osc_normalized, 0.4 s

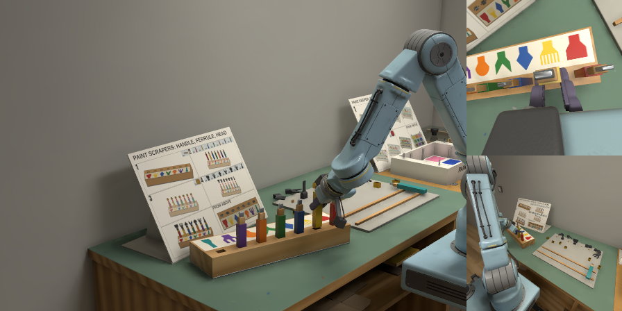R 400 290 973, 68 -20 -70, -27 -96 0, 21. Base. Camera -519 1579 1526, 66 -70 -26, -73 -69 0

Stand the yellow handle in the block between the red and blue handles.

[0.002, 0.004, -0.123, 0.000, 0.000, 0.000, 1.00, 0.000, 0.000, 0.000]
